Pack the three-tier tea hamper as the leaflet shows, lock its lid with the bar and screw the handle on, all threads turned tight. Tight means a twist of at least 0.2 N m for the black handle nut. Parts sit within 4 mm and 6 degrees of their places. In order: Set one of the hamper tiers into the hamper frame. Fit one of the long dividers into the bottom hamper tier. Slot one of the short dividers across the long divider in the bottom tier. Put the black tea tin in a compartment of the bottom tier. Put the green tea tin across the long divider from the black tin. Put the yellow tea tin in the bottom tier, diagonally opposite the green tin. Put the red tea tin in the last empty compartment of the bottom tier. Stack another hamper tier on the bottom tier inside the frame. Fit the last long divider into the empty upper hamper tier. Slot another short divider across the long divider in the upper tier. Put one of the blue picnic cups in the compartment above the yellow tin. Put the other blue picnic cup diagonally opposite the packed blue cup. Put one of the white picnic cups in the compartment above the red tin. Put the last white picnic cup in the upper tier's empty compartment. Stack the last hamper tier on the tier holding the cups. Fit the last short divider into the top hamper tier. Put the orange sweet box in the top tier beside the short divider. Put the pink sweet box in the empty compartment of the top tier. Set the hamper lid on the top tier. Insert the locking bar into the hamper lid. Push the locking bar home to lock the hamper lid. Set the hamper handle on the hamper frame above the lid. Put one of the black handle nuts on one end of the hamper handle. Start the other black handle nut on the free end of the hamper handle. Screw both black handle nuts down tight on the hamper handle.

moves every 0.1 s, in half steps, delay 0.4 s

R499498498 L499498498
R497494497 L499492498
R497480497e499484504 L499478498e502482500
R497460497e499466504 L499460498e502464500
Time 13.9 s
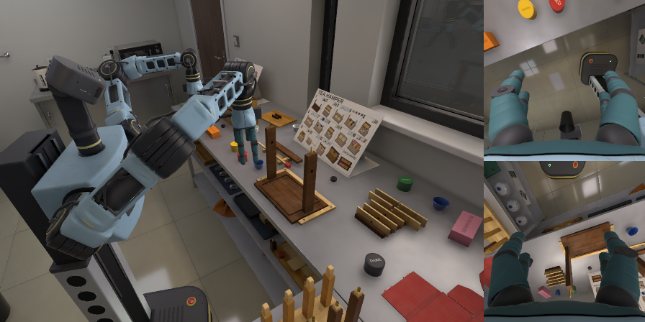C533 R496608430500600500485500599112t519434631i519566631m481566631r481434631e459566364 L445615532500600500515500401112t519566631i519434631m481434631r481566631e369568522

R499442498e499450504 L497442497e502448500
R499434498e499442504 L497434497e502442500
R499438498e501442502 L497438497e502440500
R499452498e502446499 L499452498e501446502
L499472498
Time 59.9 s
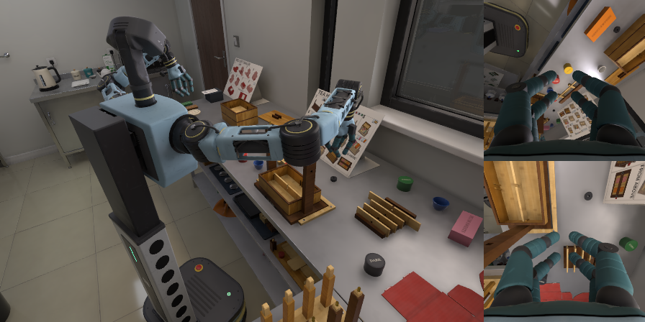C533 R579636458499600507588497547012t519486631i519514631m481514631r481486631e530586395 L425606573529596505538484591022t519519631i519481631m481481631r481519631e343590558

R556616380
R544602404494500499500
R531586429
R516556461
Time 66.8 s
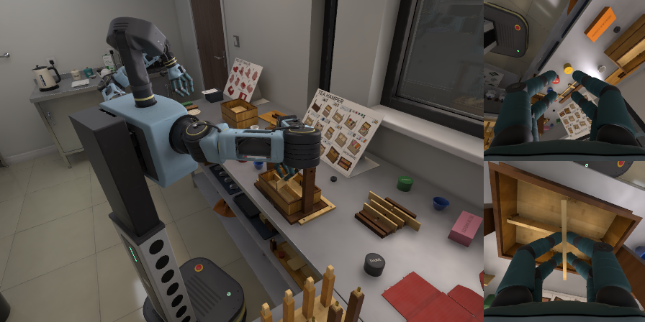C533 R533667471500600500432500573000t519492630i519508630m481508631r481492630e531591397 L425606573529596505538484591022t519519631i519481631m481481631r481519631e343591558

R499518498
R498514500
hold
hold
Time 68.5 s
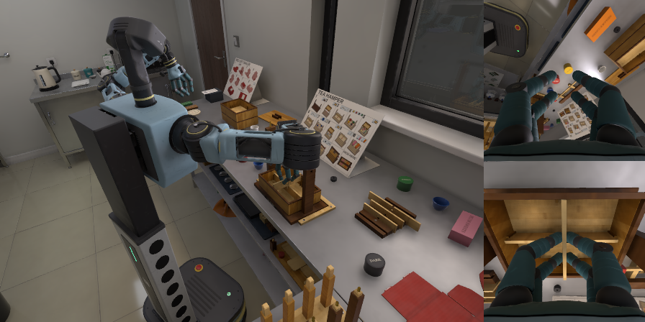C533 R533671470500600500454500589000t519492630i519508630m481508631r481492630e531592397 L425606573529596505538484591022t519519631i519481631m481481631r481519631e343591558

R495500505458500478500
R497502505456500477500
R498506501467500482500
R499508498
hold
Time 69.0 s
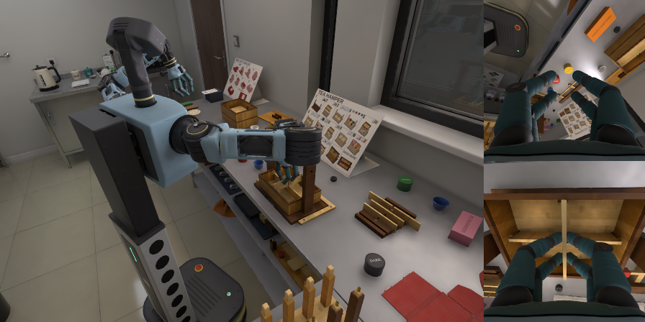C533 R533671470505600491454510588000t519492630i519508631m481508631r481492630e532592401 L425606572529596505538484591022t519519631i519481631m481481631r481519631e343591558

Rt500523486i500463470m500462469r500537471
hold
R501504496
hold
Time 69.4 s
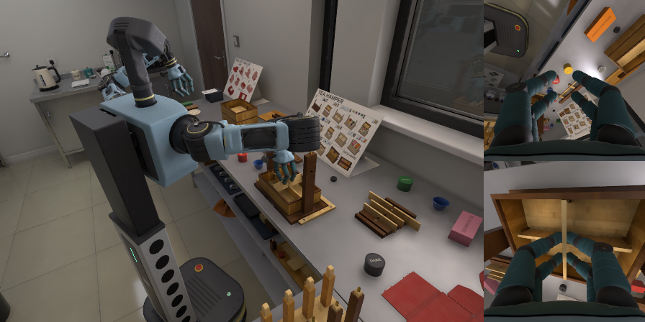C533 R533671471513596475456529585000t519492630i519508630m481508631r481493630e535591413 L425607573529596505538484591022t519519631i519481631m481481631r481519631e343591558

hold
R501502496
R501500496
R498502500
R498502501
R498504501504500501500
R498504501509500504500
R501504494520500511500
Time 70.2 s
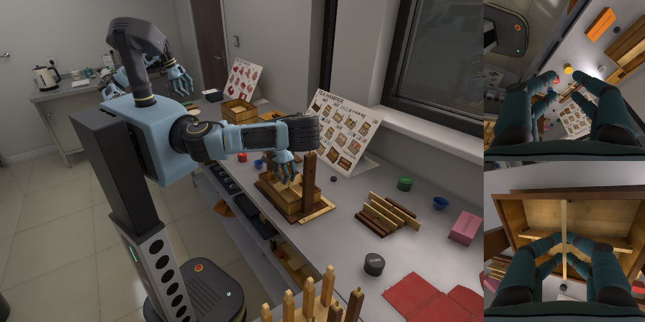C533 R533671471514596474456529585000t519492630i519507630m481508631r481492630e535591414 L425607573529596505538484591022t519519631i519481631m481481631r481519631e343591558

R505506489529500515500
R505504487527500515500
hold
hold
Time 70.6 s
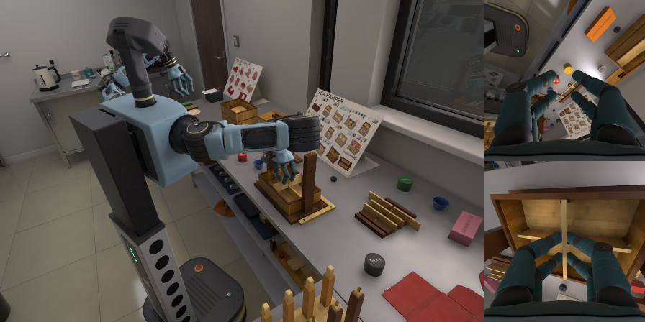C533 R533672471513596475456528585000t519492630i519507630m481508631r481492630e535591414 L425606573529596505538484591022t519519631i519481631m481481631r481519631e343591558

hold
hold
hold
R501502494505500503500
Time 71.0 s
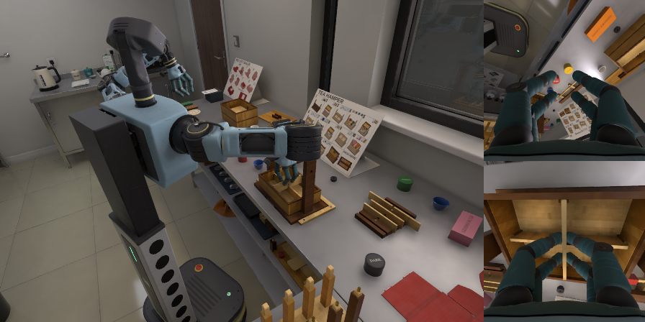C533 R533672470506599488455514588000t519492630i519507630m481508631r481492630e534592405 L425606573529596505538484591022t519519631i519481631m481481631r481519631e343591558

R502504492511500505500
R502508490513500505500
R502510490513500505500
R502508490515500508500
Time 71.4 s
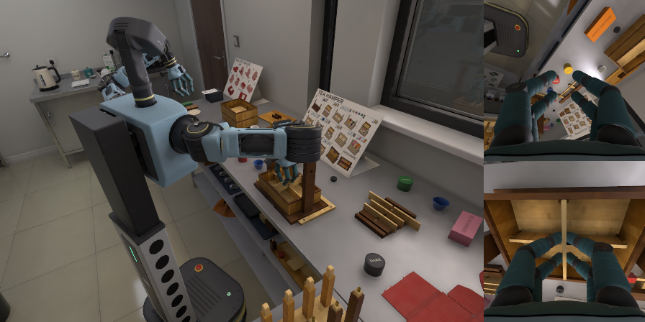C533 R533672470506599489455512588000t519492630i519507630m481508631r481492630e533592404 L425607573529596505538484591022t519519631i519481631m481481631r481519631e343591558

R504506491516500510500
R505502489518500511500
R505502489517500508500
R502502492508500502500
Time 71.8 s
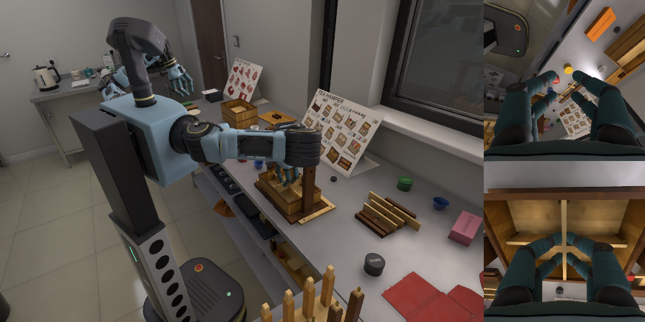C533 R533673470503600495454506589000t519492630i519507630m481508631r481492630e532593400 L425606573529596505538484591022t519519631i519481631m481481631r481519631e343591558

R501504496497500497500
R500506500
R500504498493500496500
hold
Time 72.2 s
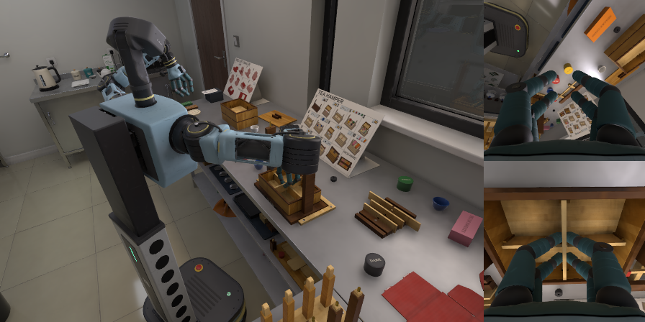C533 R534674469498600504455496589000t519492630i519507630m481508631r481492630e530594394 L425607573529596505538484591022t519519631i519481631m481481631r481519631e343591558

R499500496
hold
hold
R499510498498500500500
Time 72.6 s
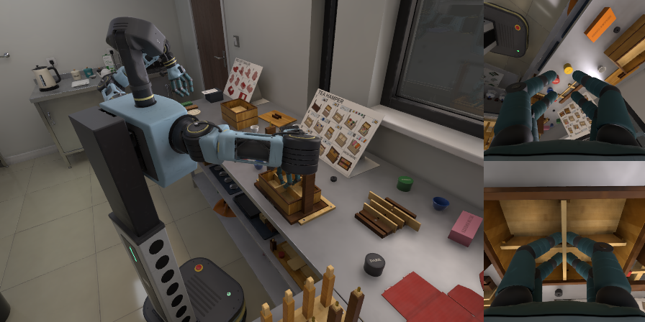C533 R534675469499600503455497589000t519492630i519507630m481508631r481492630e531594395 L425607573529596505538484591022t519519631i519481631m481481631r481519631e343591558

R499518498496500499500
R499522498e509498521
R500520498
hold
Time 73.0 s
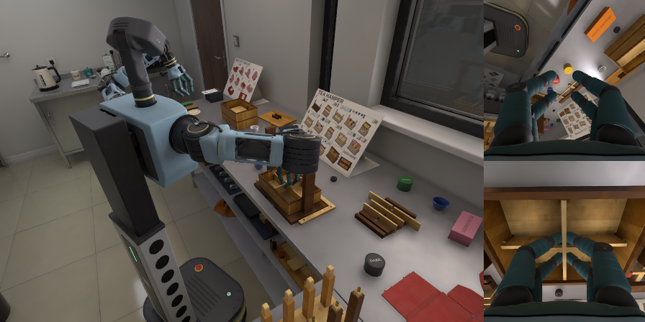C533 R534675469500600502455498589000t519492630i519507630m481508631r481492630e531594396 L425607573529596505538484591022t519519631i519481631m481481631r481519631e343591558

hold
R499504498
hold
hold
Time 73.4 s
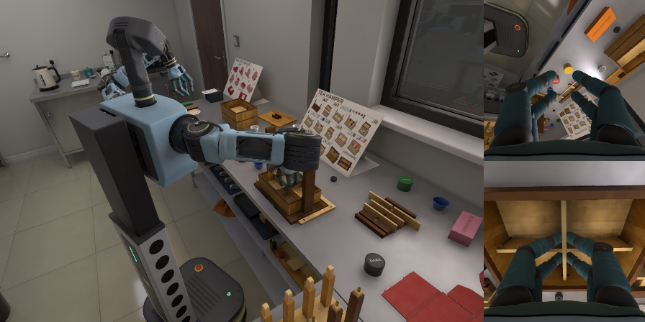C533 R534678469500600500455500589000t519492630i519507630m481508631r481492630e531594398 L425607573529596505538484591022t519519631i519481631m481481631r481519631e343590558

R499502498t500517490i500470479m500469478r500530480
R499500496t500506498i500489495m500488495r500511495
Rt500499500i500501500m500501500r500499500
R499494496t500497500i500503500m500503500r500497500
R500468498t500495500i500505500m500505500r500495500
R506434501t500482500i500518499m500518499r500481499
R527404515t500471501i500531499m500531499r500471500
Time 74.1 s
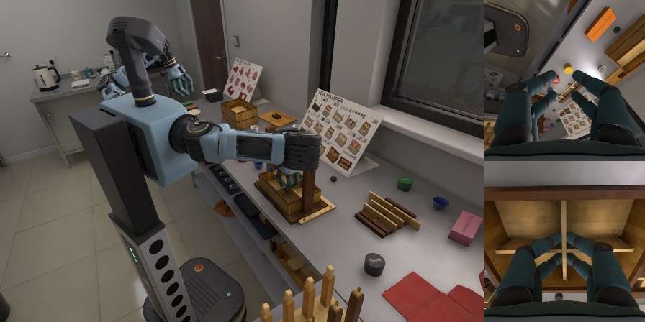C533 R534678469500600500455500589001t519491630i519508631m481508631r481492631e532594398 L425607573529596505538484591022t519519631i519481631m481481631r481519631e343590558

R559394529t500476501i500526500m500526500r500475500
R598418544500498500500i500516500m500516500
R632448550498496500500e518474570
R656474527498490500500
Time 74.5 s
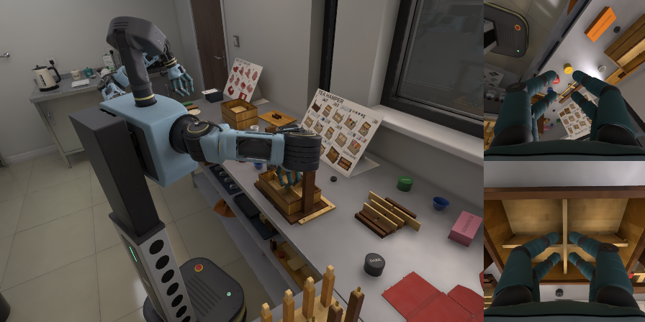C533 R534673469500600500455500589021t519481630i519518631m481518631r481482631e531593397 L425606573529596505538484591022t519519631i519481631m481481631r481519631e343590558

R665488490499482498500
R659494440497476495500
R642498399498470493500
R617498364496466493500
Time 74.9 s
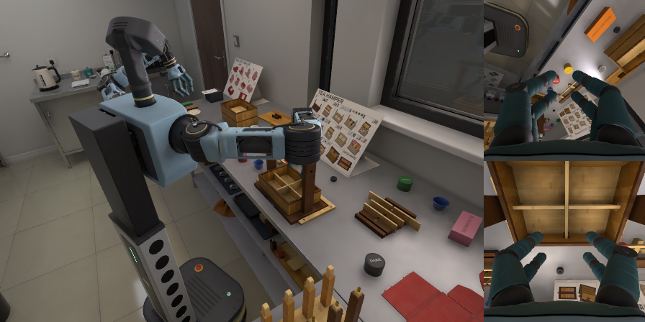C533 R549661475499600500454500589061t519461631i519539631m481539631r481462631e532590401 L425606573529596505538484591022t519519631i519481631m481481631r481519631e343590558

R591498343496464493500
R564500328496464493500
R540500318495464495500
R522500314493464494500
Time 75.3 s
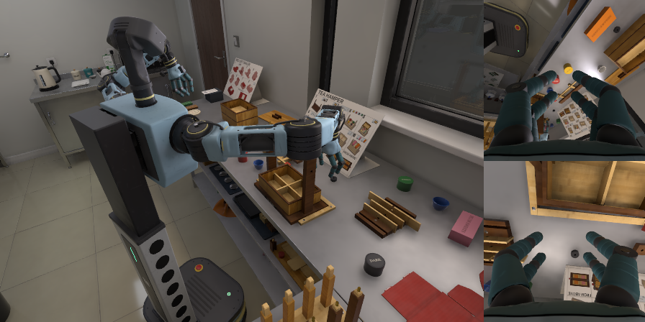C533 R573660467500600499443501582061t519461631i519539631m481539631r481461631e533590405 L425606573529596505538484591022t519519631i519481631m481481631r481519631e343590558

R511500311493466494500
R506500312493466494500
R504500312495466495500e423530409
R504500312495466495500
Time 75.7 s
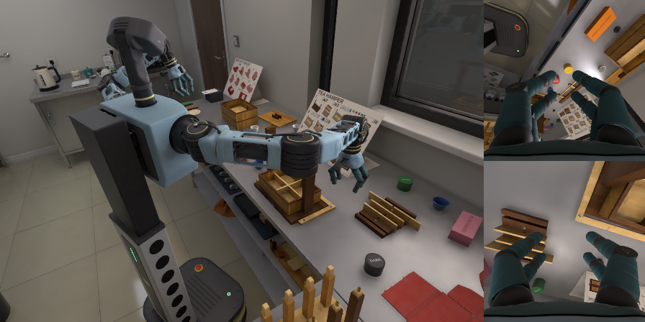C533 R583660442503600497428504569062t519461631i519539631m481539631r481461631e529592391 L425606573529596505538484591022t519519631i519481631m481481631r481519631e343590558

R504506314495466495500
R504528324495468495500
R504550340495470495500
R502572383
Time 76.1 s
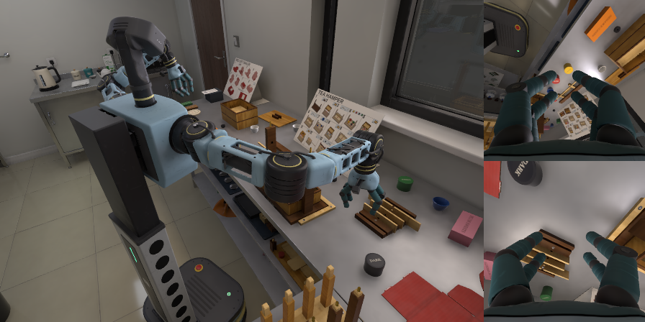C533 R585659413507600496417508555062t519461631i519539631m481539631r481461631e519596375 L425606572529596505538484591022t519519631i519481631m481481631r481519631e343590558

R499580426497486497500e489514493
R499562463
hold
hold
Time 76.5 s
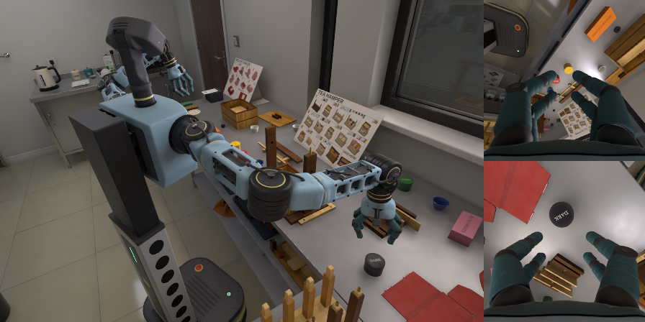C533 R586664387510599496409511540062t519461631i519539631m481539631r481461631e509600366 L425606572529596505538484591022t519519631i519481631m481481631r481519631e343590558

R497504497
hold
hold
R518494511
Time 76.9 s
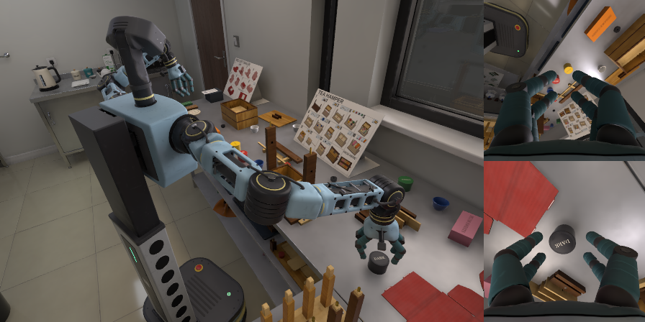C533 R586673380511599496407512536062t519461631i519539631m481539631r481461631e507602365 L425606573529596505538484591022t519519631i519481631m481481631r481519631e343590558

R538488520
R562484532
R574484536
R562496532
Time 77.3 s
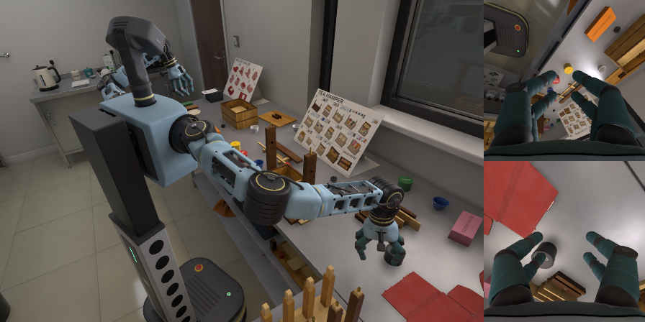C533 R586674380511599495407512536062t519461631i519539631m481539631r481461631e507602365 L425606572529596505538484591022t519519631i519481631m481481631r481519631e343590558

R542506522
R522510511
hold
hold
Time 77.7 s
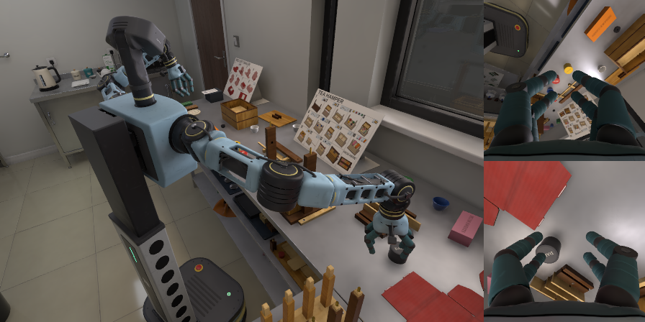C533 R595672384510599496407511536062t519461631i519539631m481539631r481461631e515599371 L425606573529596505538484591022t519519631i519481631m481481631r481519631e343590558

R498500500500500498500
hold
hold
R520488509500522500500
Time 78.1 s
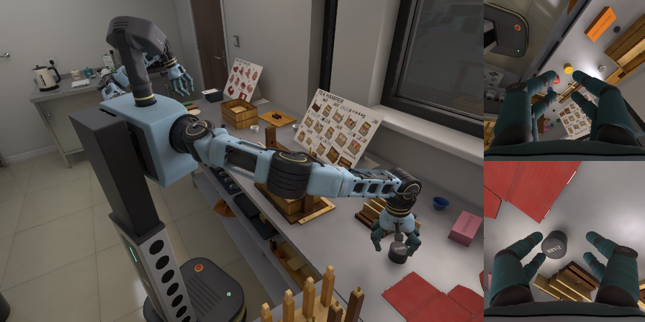C533 R599673386511599495407512536062t519461631i519539631m481539631r481461631e521597378 L425606572529596505538484591022t519519631i519481631m481481631r481519631e343590558

R541484518500540500500
R550490522500548500500e550496582
R544504523500542498500e541506578
R527508515
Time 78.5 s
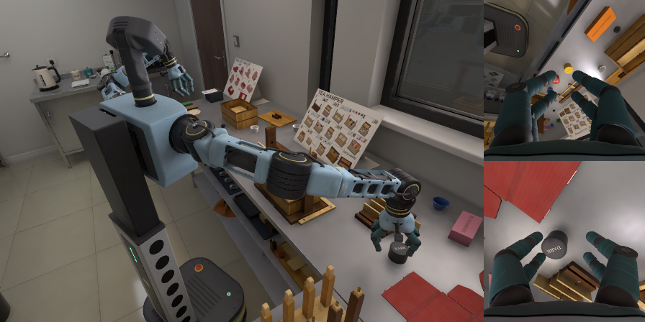C533 R599674386511599496408512536062t519461631i519539631m481539631r481461631e521597378 L425606573529596505538484591022t519519631i519481631m481481631r481519631e343590558

hold
hold
hold
hold
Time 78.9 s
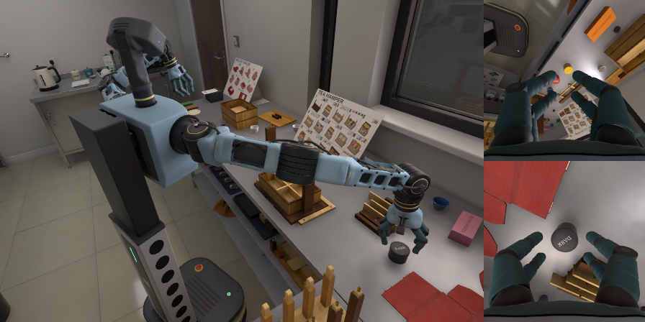C533 R607673389510599493418512556062t519461631i519539631m481539631r481461631e527596388 L425607573529596505538484591022t519519631i519481631m481481631r481519631e343591558

hold
hold
hold
R496498499
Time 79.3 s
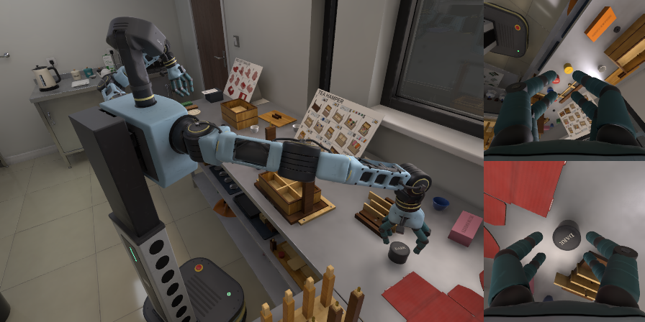C533 R608673390510599493420512559062t519461631i519539631m481539631r481461631e529597391 L425606572529596505538484591022t519519631i519481631m481481631r481519631e343591558

hold
hold
R496496499
hold
hold
